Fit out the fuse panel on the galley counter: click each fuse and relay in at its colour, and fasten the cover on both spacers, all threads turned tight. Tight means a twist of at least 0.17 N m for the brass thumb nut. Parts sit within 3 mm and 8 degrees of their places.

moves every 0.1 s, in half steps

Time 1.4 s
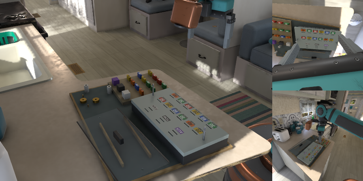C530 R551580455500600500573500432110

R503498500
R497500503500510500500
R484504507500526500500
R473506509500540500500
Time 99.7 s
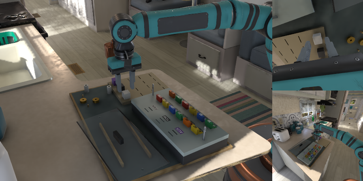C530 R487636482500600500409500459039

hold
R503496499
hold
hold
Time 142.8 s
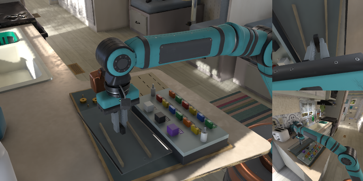C530 R485633421500600500414500449013

R591426539
R606446548500504500500
R613458552
R615466552
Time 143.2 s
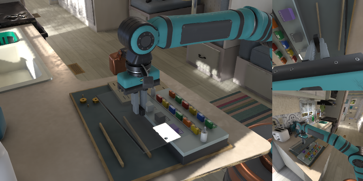C530 R502621428500600500413500451013

R616470551500502500500
R614476550
R609484547500504500500
R586502538
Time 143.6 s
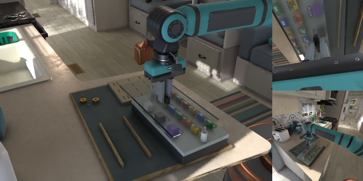C530 R521618437500600500412500452013

R561516526
R533518515
hold
hold
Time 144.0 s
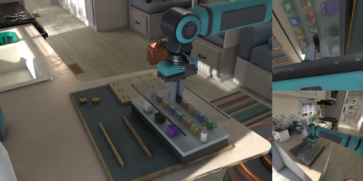C530 R528621440500600500412500453013

hold
hold
R503498499
R504500497
R504504497
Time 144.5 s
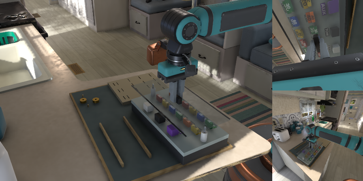C530 R528621440500600500412500453013

R504506500
R504506502
R504506502
R503504499
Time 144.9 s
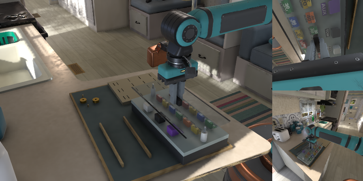C530 R528623440500600500412500453013

hold
hold
hold
R502502501
R504510502
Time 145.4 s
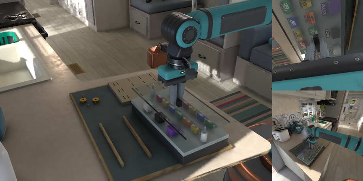C530 R528624440500600500412500453013

R504512502
R504512500500500500514
hold
R503502499
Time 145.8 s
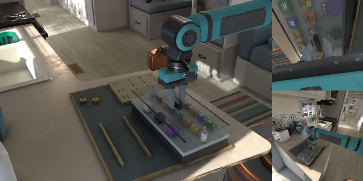C530 R529626440500600500412500453027

hold
R502494501
R502466501
R494438506500496500513
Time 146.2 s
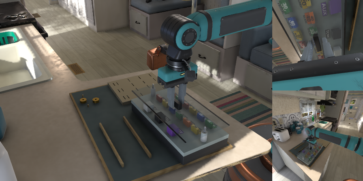C530 R528624440500600500412500453027

R464434521500484500500
R430454542500470500500
R398488557500460500500
R384512566500454500500
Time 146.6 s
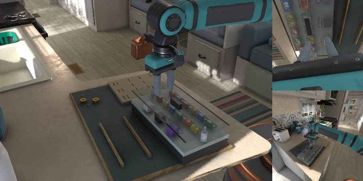C530 R516617447500600500421500439040

R381524569500452500500
R381528570500452500500
R381530571501452501500
R380530570501452501500
